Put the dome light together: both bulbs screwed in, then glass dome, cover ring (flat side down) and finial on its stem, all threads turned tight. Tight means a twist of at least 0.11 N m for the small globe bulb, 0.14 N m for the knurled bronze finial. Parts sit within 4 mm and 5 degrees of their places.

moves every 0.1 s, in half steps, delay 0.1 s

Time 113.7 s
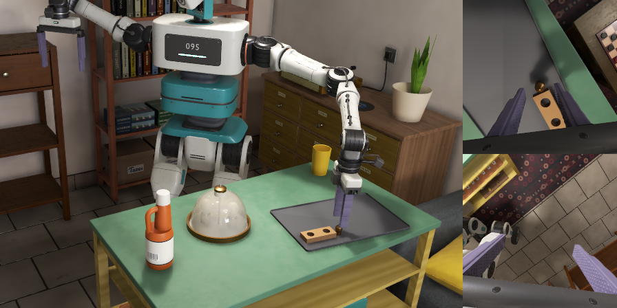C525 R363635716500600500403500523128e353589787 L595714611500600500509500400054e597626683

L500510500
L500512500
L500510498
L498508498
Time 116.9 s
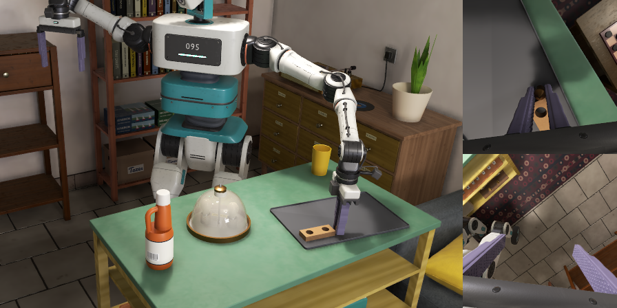C525 R363635716500600500403500523128e353589787 L595723611500600500509500400020e595630681

L500468500
L494454501500494500500
L484446502502484500500
L458440502502460500500
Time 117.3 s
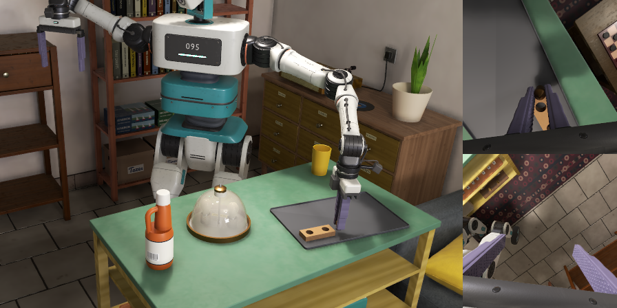C525 R363635716500600500403500523128e353589787 L595717611500600500511500401020e596628683

L433442505500434500500e508472503
L417448507500418500500
L409452507502410500500
L407456506502406500500
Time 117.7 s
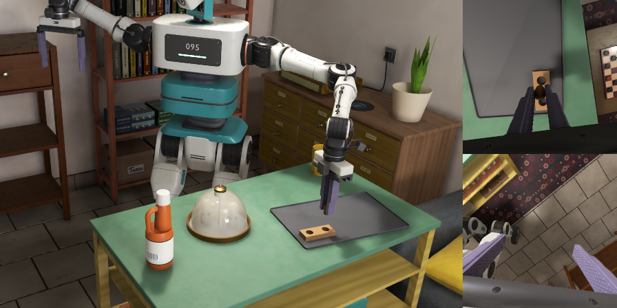C525 R363635716500600500403500523128e353589787 L582704611500600499553499415020e598622684

L407460506502404502500
L407462508502404502500
L403464506500404500500
L403468506500404500500e469488469
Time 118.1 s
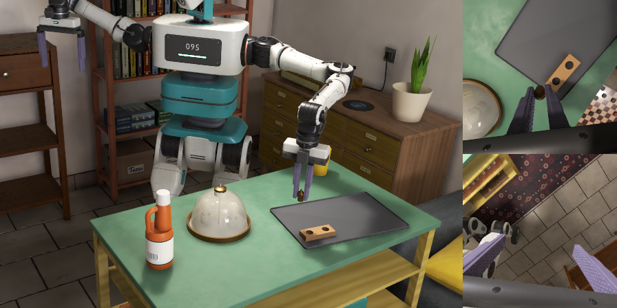C525 R363635716500600500403500523128e353589787 L561695613500600500596500472020e595621680

L405468506500404502500e467484468
L407470506502404502500
L405472506502404500500
L405474508500404500500
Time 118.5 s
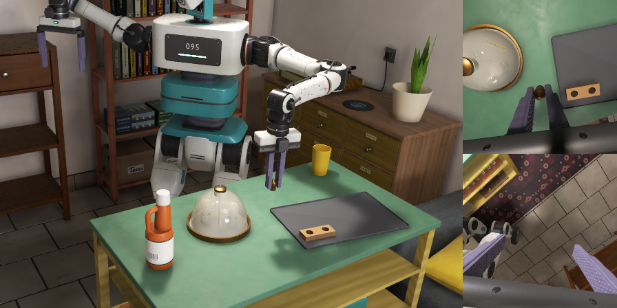C525 R363635716500600500403500523128e353589787 L540688614500600500590500543020e587619673

L405478508500402500500
L405480506500402500500e443490466
L407486504500406500500
L417498505500416502500
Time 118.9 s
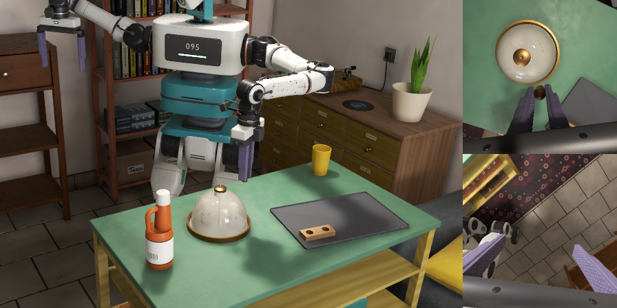C525 R363635716500600500403500523128e353589787 L518683616501600501538499593020e575617665

L431508505498430502500
L459518504498456500500
L484522502500482500500
L498514500
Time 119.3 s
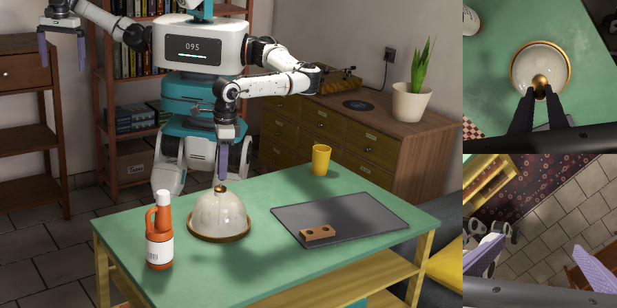C525 R363635716500600500403500523128e353589787 L503684617501600500488500599020e565618660

hold
hold
L500500500
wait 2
L500502500
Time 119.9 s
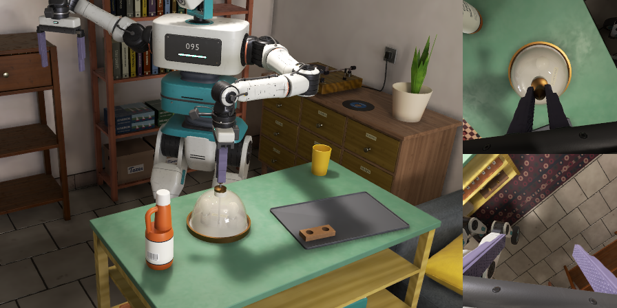C525 R363635716500600500403500523128e353589787 L503686617500600500486500599020e564619660

hold
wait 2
L500502500
L498504500
L498506500
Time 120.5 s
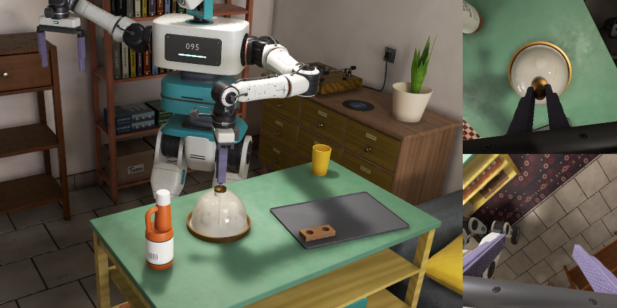C525 R363635716500600500403500523128e353589787 L503686617500600500486500599020e564619660

L498508500
L500508500
L500510500
L500500500
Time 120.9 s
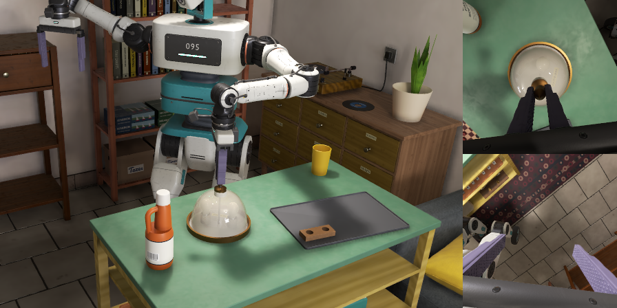C525 R363635716500600500403500523128e353589787 L503687617500600500486500599020e564620660

hold
hold
hold
hold
hold
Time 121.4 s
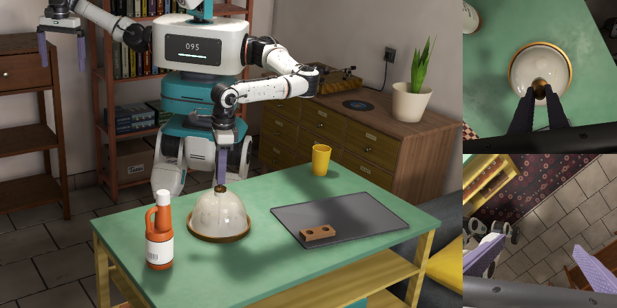C525 R363635716500600500403500523128e353589787 L503687617500600500486500599020e564620660

hold
L500502500
L500504500
L500506500
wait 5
L498506502
L500506502
L502506502
L502506500
hold
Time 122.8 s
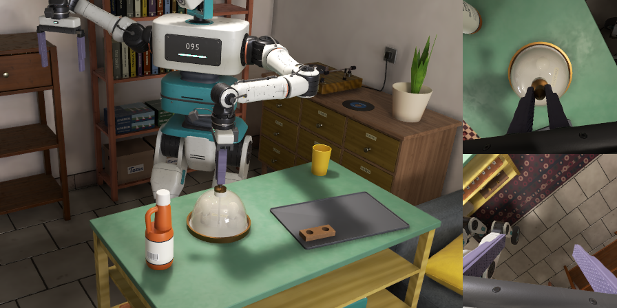C525 R363635716500600500403500523128e353589787 L503687617500600500486500599020e564620660

L502506498
hold
L500506496
L498506498
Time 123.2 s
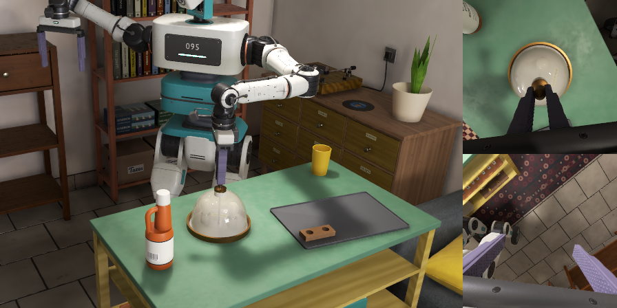C525 R363635716500600500403500523128e353589787 L503687617500600500486500599020e564620660

L498506500
L496506502
L496506504
L495506506
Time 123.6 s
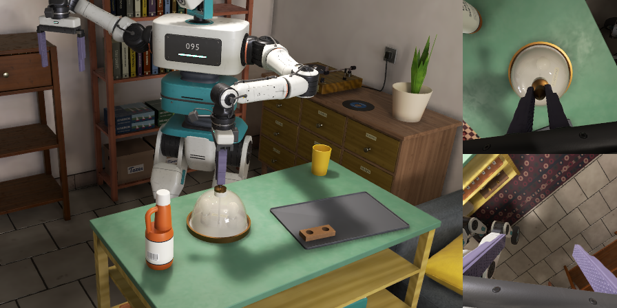C525 R363635716500600500403500523128e353589787 L503687617500600500486500599020e564620660

L499506506
L501506506
L503506506
L506506505
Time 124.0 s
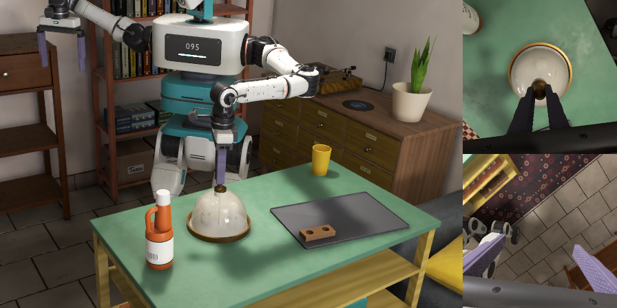C525 R363635716500600500403500523128e353589787 L502687617500600499486501599020e564620660

L506506501
L506506501
L508508499
L508506497
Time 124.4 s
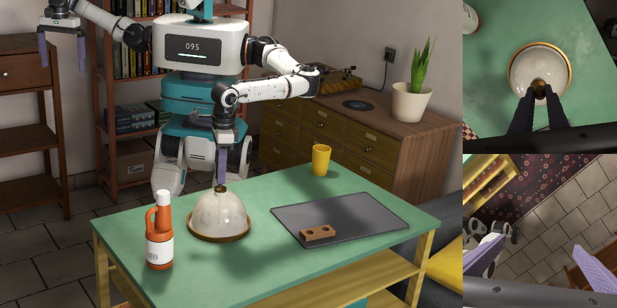C525 R363635716500600500403500523128e353589787 L503687618500600500486500599020e565620660

L507506495
hold
L500506496
L499506494
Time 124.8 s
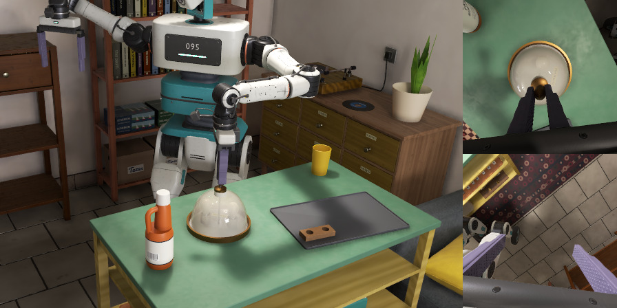C525 R363635716500600500403500523128e353589787 L504687617500600500486500599020e565620660

hold
L498506498
L496506500
L494506499
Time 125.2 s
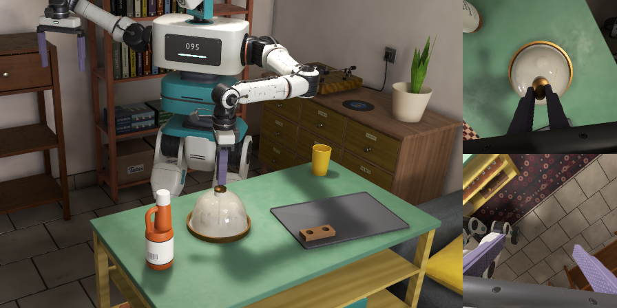C525 R363635716500600500403500523128e353589787 L503687616500600500486500599020e564620660

L494506499
hold
L496506502
L496506504
